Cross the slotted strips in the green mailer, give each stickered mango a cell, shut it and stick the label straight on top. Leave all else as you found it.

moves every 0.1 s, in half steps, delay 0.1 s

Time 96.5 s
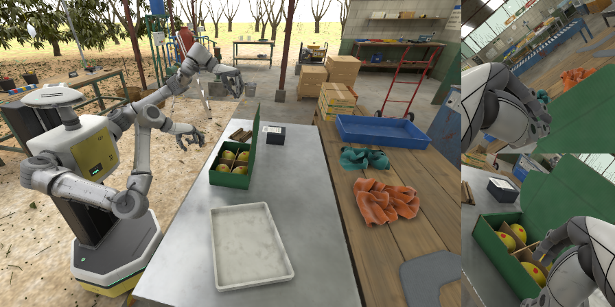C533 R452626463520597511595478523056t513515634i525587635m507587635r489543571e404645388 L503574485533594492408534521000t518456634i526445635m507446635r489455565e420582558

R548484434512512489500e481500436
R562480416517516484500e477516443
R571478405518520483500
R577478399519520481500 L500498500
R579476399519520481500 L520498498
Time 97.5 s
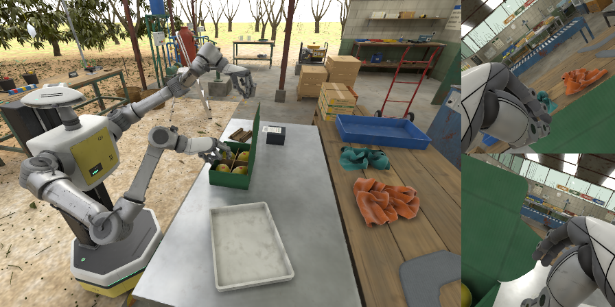C533 R488616419549583526587453485056t513515634i525587635m507587635r489543571e395650369 L518575485532594492408533521000t518456634i526445635m507446635r489455565e424583546

R513494480 L522498499
R501496494502502497500
hold
hold
hold
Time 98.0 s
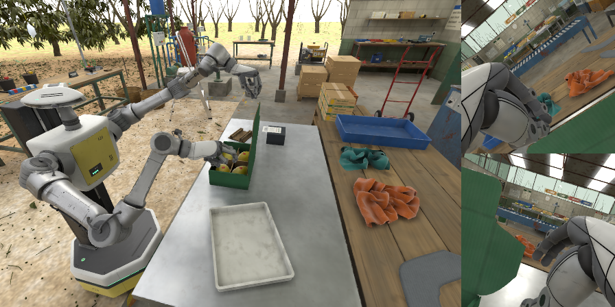C533 R491615416554580527584450481056t513515634i525587635m507587635r489543571e394651368 L522575484533594493408534521000t518456634i526445635m507446635r489455565e425583543

hold
R499500502
R498500503 L497496501
hold
hold
hold
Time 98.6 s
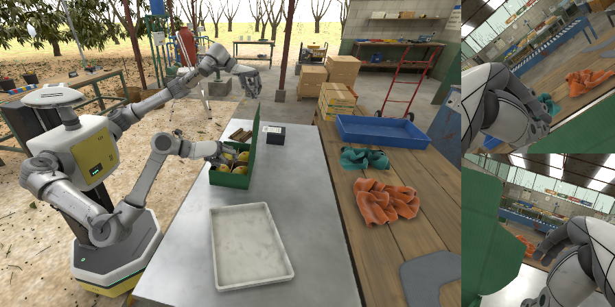C533 R492615416554580527584450481056t513515634i525587635m507587635r489543571e394651369 L522574484533594493408534520000t518456634i526445635m507446635r489455565e425583543

L510512495
L525526490
R498498499 L527536486
L520532491
L507526497
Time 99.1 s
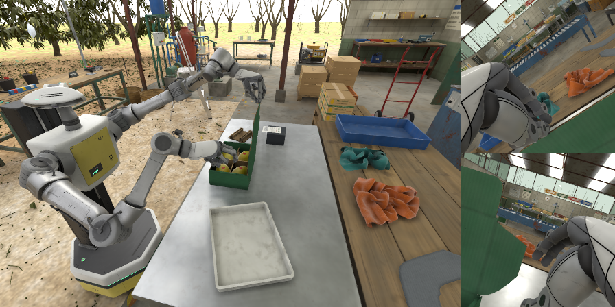C533 R492615416553580527584450481056t513515634i525587635m507587635r489543571e394651369 L528581482533594493408534521000t518456634i526445635m507446635r489455565e427586540

L497520501e503510507
L479510503
L465508507t500494498i498505498m499504498
L457510509t500494498i498506498r500500501
L451512510t500493498i498507498m499505498
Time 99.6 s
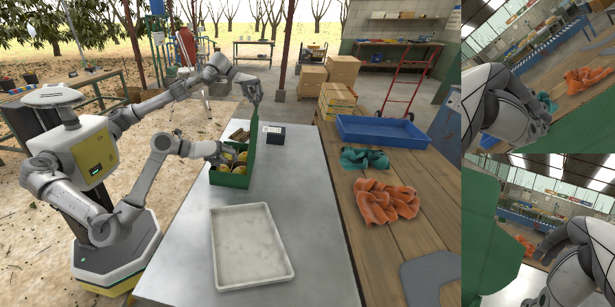C533 R491615416554580527584450481056t513515634i525587635m507587635r489543571e394651369 L522583484534594493409535520000t518452633i526444636m506446635r489455566e426587548

L453514508498500499500t500492498m500505498
L458516507499500497500t500492497i497508497m500505497
L468522506499502494500t500490496i497509496m500506497r500500499
L474526505500502493500t501489496i497511496m499507497
L475534503497500493500t501489495i497513495
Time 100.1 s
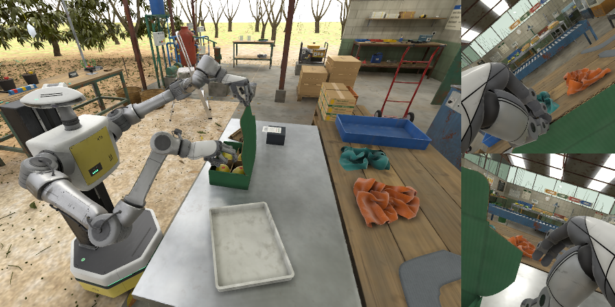C533 R491615416554580527584450481056t513515634i525587635m507587635r489543571e394651369 L512584486540591491411541520000t518452633i526444636m506446635r489455566e423590560

L479540503497500493500t501487495m499508496
L486548503498500492500t501486494i496513495m500508496r500500499e494526532
L494556501500500493500t501485494m500508496
L498558499498500492500t501483493i495513495m500508496
L497548501498500492500t502482492m499509496
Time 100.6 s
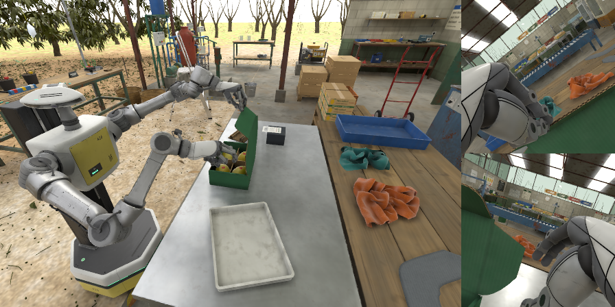C533 R492616416553580527585450481056t513515634i525587635m507587635r489543571e394651369 L509593487548587490415549519000t518453633i527447636m506448634r489455565e421596568

L493540500498500492500t502480491i495513494r500499499
L493538500497500493500t502482492i495512495
L500536500t501487495i496509496m501504497
L504530500t500493498i496506498m502501499r500500501
L503516499t500497499i498506498m502500500r500501502
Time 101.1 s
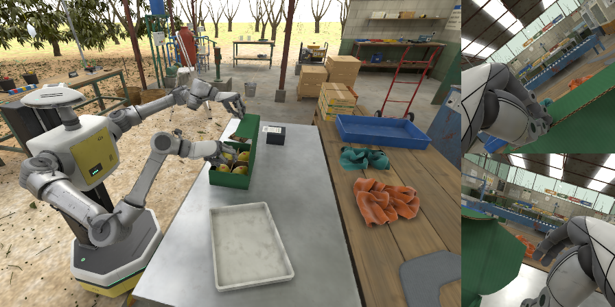C533 R491615416554580527584450481056t513515634i525587635m507587635r489543571e394651369 L509602487552585488417553519000t518453633i526446636m506450633r489455564e421603572

Lt500497499r500501503
Lt500497499
Lt500496498i498504498m500500499
Lt500494498i498504498m500501499
Lt500492497i498505497
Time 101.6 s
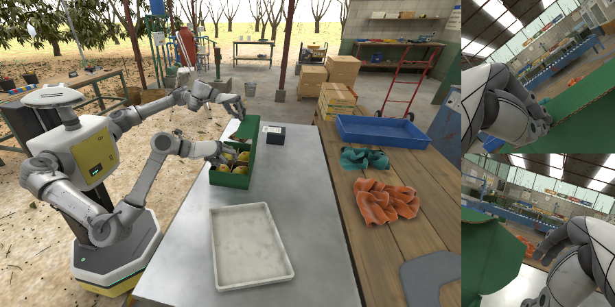C533 R491615416554580527584450481056t513515634i525587635m507587635r489543571e394651369 L509602486552585488417553519000t518454633i526446636m507449633r489456567e421603572

L496498502t500492497i499502499
L489478510t499501500i500495501m500493502r500501501
L477454519t496518501i501481501m501479502r500501503e486474510
L454442528t495527501i501472501m501468502r500501504e475468525
L431444535t495528500i501471498m500475500e464468539
L404452544497502501500i499480498m499482500r500500502
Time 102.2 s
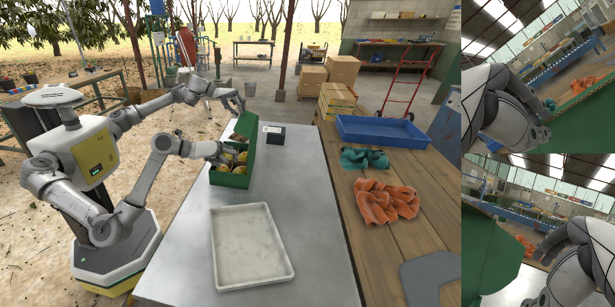C533 R492615416553580527584450481056t513515634i525587635m507587635r489543571e394651369 L502594491552585488417553518032t515473635i526425637m508425636r489457570e416597578

L385462549496504502500i499491499m499493500
L377472558493504503500i499498500
L382480565492504505500i500501500m500499500
L412500589487508506500e383496594
L448522611483512508500e359504598
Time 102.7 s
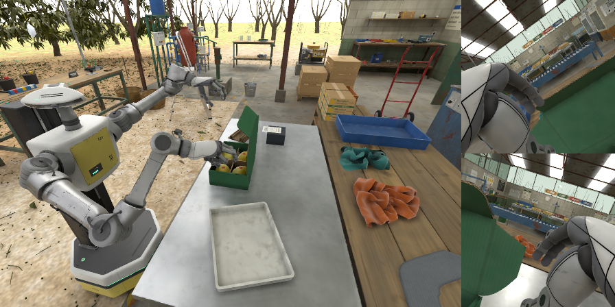C533 R491615416553580527584450481056t513515634i525587635m507587635r489543571e395651369 L474586506551584482417553518056t513485634i525413635m507413635r489457571e393593599

L495544622478516510500e363508580
L536558616478516510500e395506552
L575564596479514508500
L602564568481510507500
L622560535488506504500
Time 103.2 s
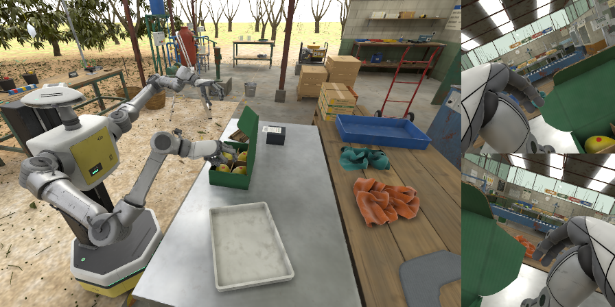C533 R491615416554580527584450481056t513515634i525587635m507587635r489543571e394651369 L481600533541582460416551519056t513485634i526413635m507413635r489457571e373596611

L630554510493504503500
L628548495496502500500
L620542489496500500500e601536447
L592532491498500499500
L561520493
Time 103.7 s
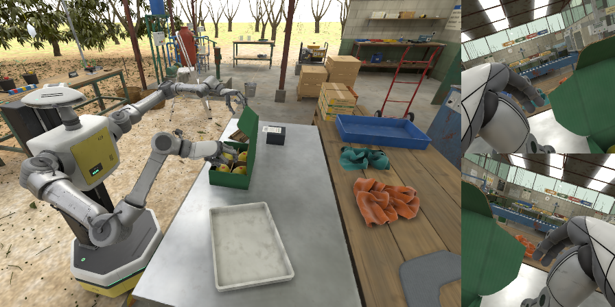C533 R492615416553580527584450481056t513515634i525587635m507587635r489543571e394651369 L513613535536581453415549519056t513485634i526413635m507413635r489457571e396605601

L529510495
hold
hold
L497498498500500500500
hold
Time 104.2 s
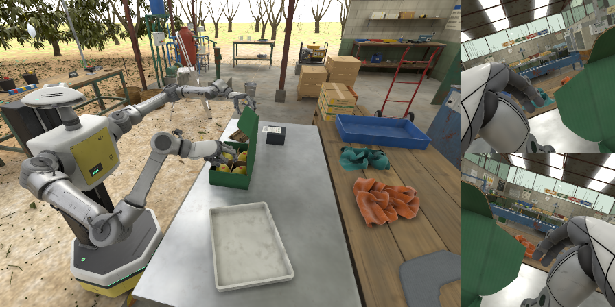C533 R491615416554580527584450481056t513515634i525587635m507587635r489543571e394651369 L519615534537580454416550519056t513485634i526413635m507413635r489457571e400606599

hold
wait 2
L497494498
R497498498
hold
hold
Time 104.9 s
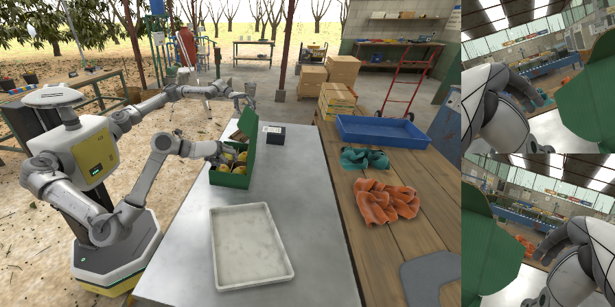C533 R491615416554580527584450481056t513515634i525587635m507587635r489543571e394651369 L519615534537580453416550519056t513485634i526413635m507413635r489457571e400606598

R519500493497502498500 L519500493500498496500
R542502489494502494500 L543502484503496492500
R574506483491504492500 L571506476505496489500
R593508480490506489500e519476526 L589506470505494484500
R600506480490508486500 L594508469505494484500
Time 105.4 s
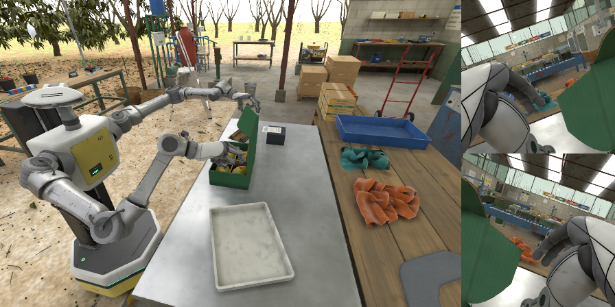C533 R503616413557579522582446482056t513515634i525587635m507587635r489543571e397648372 L530616531542579456418554519056t513485634i526413635m507413635r489457571e410610590

R594506481490506486500 L590506469505492484500
R579504490491506488500 L572502467505494484500
R559500504492504490500 L551500463503494488500e541512438
R535496524495504492500 L521496459503496492500
R513496536 L496492457
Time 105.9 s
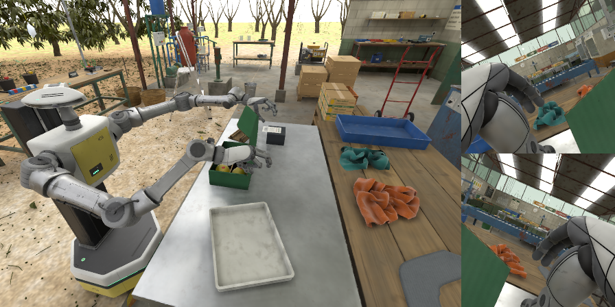C533 R525618411564576513577438483056t513515634i525587635m507587635r489544571e403642382 L550618523553575461424562517056t513485634i526413635m507413635r489457571e422613574

R492492535 L477492469
R475492525 L465492485
R462494516 L455494496
R454496514 L450494502
R451498519 L446500500
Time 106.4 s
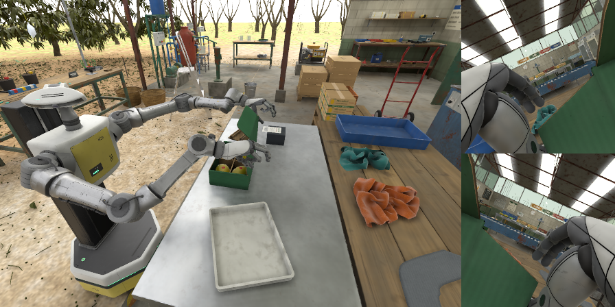C533 R520617418565575512575437482056t513515634i525587635m507587635r489544571e402646383 L543617518554575462424563517056t513485634i526413635m507413635r489457571e418616581

R450502523 L444502496
R452504532e493518496 L444502489
R458504537 L446502481
R464506543501498503500 L451504472499502502500t500499501
R473508544501496506500t500501500 L455506470500504504500
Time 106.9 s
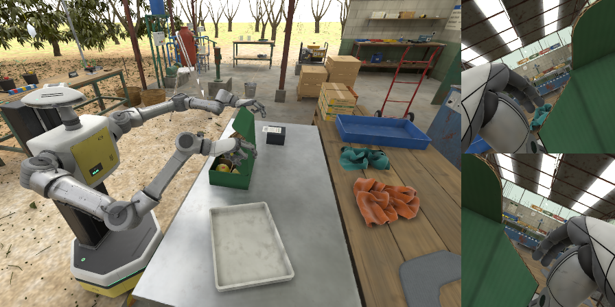C533 R509618425565575512575437483057t513514634i525587635m507587635r489543571e400651382 L530618516554575462425563517056t513486634i526413635m507413635r489457571e412620589

R479508546504492509500t500502501 L460510466498508511500
R481512545509488512500 L466512464499510516500
R485518540510484518500 L471516468499516521500
R486522534511482521500 L472520473500518523500
R486524527510482525500 L474524481500520526500t500501499
